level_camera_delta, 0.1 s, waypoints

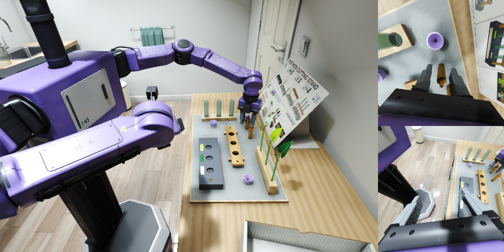R -100 363 487, -8 66 75, 95 -17 25, 94. L 248 579 834, 0 100 0, 85 0 -52, 42. Base. Camera 1449, -3 57 82, 100 6 0

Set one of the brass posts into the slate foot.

R500500500 L500506500499501499500 B500500500
